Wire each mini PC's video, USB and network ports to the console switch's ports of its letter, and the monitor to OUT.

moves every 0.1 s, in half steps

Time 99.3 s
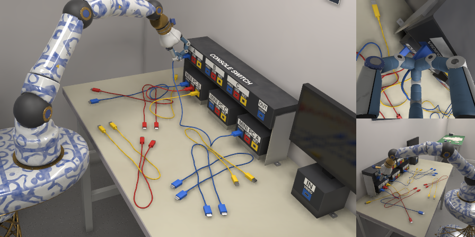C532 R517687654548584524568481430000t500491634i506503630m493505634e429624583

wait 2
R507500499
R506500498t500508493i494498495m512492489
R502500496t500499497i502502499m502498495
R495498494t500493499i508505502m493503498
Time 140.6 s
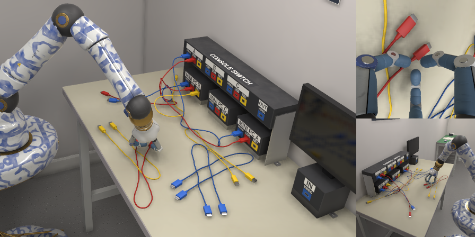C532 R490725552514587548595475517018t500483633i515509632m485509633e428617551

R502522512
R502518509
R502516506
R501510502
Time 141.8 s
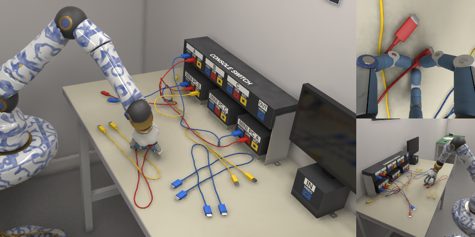C532 R491729553514586548595475516015t500485632i513508632m487508632e430619552

Ri496497500m504497500
R502506503t500504500i496497500m504497500
hold
Rt500504500i496498500m504498500
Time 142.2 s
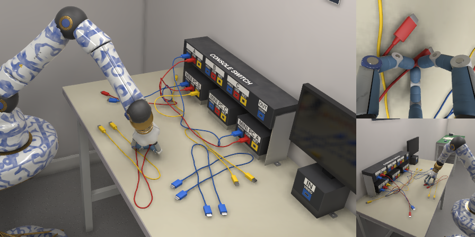C532 R491729553514586548595475516007t500489632i512506632m490505633e430619552

Rt500504500i499501500m501500500
Rt500502499i496499498m504498498
Rt500503498i494497497m506497496
hold
R500500503
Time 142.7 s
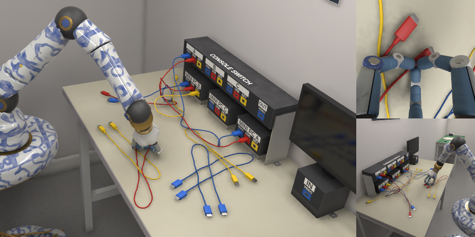C532 R491729553515586548595475516004t500490633i510505631m491505633e430619552

R500496503i495497498
R499486498t500504497m507496495
R498474494t500505497i496498499m507495495
R497462490t500505496i496498498m508495494
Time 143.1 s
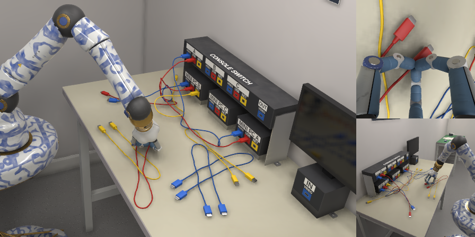C532 R491725553514586548595475516001t500490633i506503630m492505633e428618552

R496454488t500506496m508494494
R497458490t500507496i495497497m509494493
R498468491t500507495i494497496m510493492
R499482496
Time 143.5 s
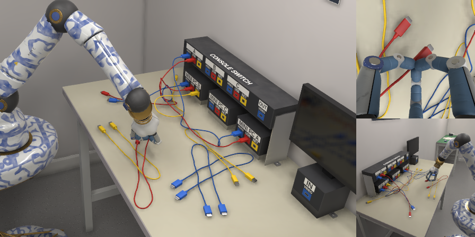C532 R490717551515586548595475516001t500491633i506503630m492506633e424614551

hold
hold
hold
hold
R500482500
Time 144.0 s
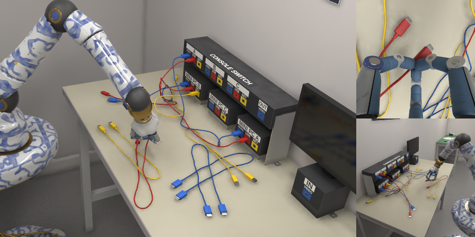C532 R490717551514586548595475516001t500491633i506503630m493506633e424614550

R505466503500504500500
R519464521501516502500
R538472541502530503500e488496527
R555484563505544503500e493502539
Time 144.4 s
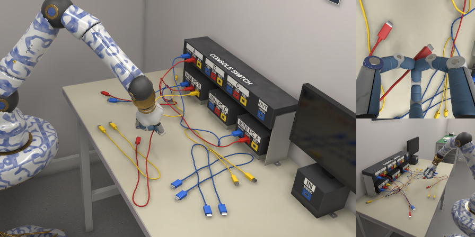C532 R496710556520586547597477501001t500491633i506503630m493506633e420612553

R565494576507554502500t500508494m511493491e496508544
R571500579507560502500t500509494i492496495m512492490e499512550
R572502581508560501500t500510493i491495494m513491489
R574500584507560499500i490495493m514491488
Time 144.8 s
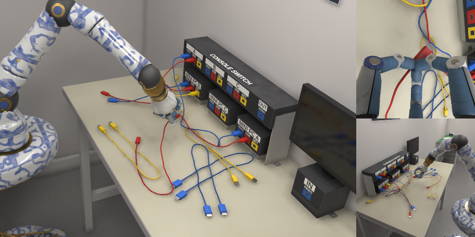C532 R511710573536585539589480460000t500491633i506503630m493506633e421614563

R572502581506558498500m514490488
R566504573506550498500t500511493
R558506561506538498500
R554512549505528496500
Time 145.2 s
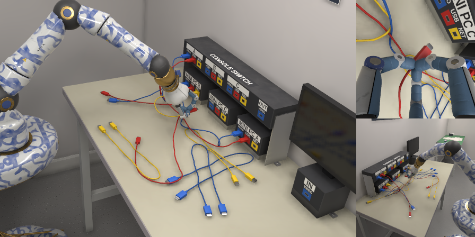C532 R525711587547584528572482433000t500491633i506503630m493506634e422621576

R549516540503520498500
R549522533
R548524528500504497500
R543524522e529546518
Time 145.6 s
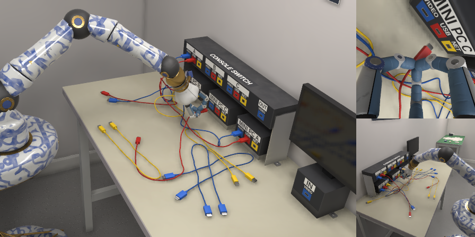C532 R536716594550583525566482427000t500492633i506503630m493506634e428631582

R534520517
R519512511500500500500
hold
hold
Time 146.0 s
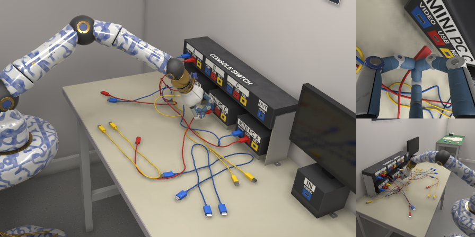C532 R539718595550583525566482427000t500492633i506503630m493506634e432637583

hold
R502500499
R504500502
R508500504
R509502505
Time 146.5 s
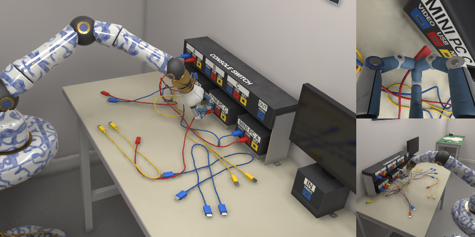C532 R540718596550583525566482427000t500492633i506503630m493506634e432637583

R509502505
R509502505
R510502503
R511504501
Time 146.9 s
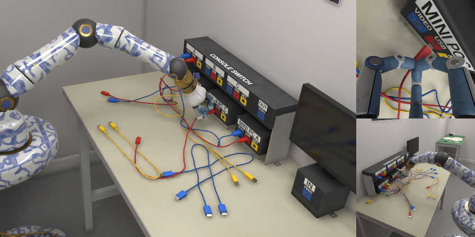C532 R542718597550583525566482427000t500492633i506503630m493506634e434640584

R511502501
R510502503
R508500504500498500500
R511498504501498502500
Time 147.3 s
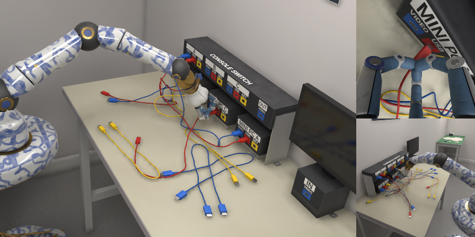C532 R544719597550583525567482428000t500492633i506503630m493506634e435642583

R512498506
R515498506501500502500
R516500508
R519500508
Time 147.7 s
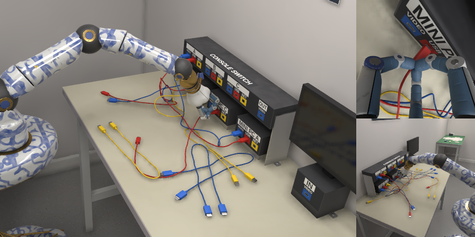C532 R545718597548584526567483428000t500491633i505503630m493506634e437644582

R520500509
R519502508
R523500510
R527500512
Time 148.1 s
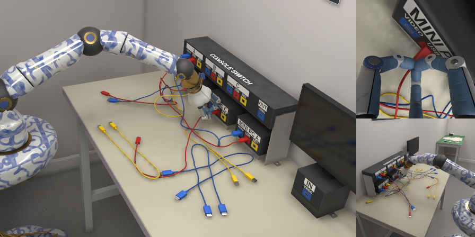C532 R546719598548584526568484428000t500490633i505502630m492505633e438646582

R502502503500500500500
hold
hold
hold
